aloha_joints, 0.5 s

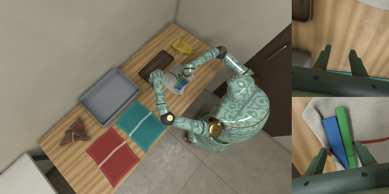R joints 125 6 -89 86 -116 114 -50, 547 31 59, 0 -1 -100, 100 5 0, 63. L joints 131 37 -95 75 -122 124 -95, 655 258 102, -1 2 -100, -100 -1 1, 41. Torso joints 89. Base. Camera 377 616 1180, 25 -22 -94, -71 -70 -2
[2.289, 0.652, -1.664, 1.316, -2.122, 2.166, -1.654, 0.37, 2.190, 0.107, -1.561, 1.503, -2.025, 1.987, -0.876, 0.57, 0.089, 0.000, 0.000, 0.000]

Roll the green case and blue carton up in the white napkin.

[2.289, 0.652, -1.663, 1.316, -2.122, 2.166, -1.654, 0.37, 2.146, 0.075, -1.580, 1.485, -2.047, 1.944, -0.853, 0.57, 0.089, 0.000, 0.000, 0.000]
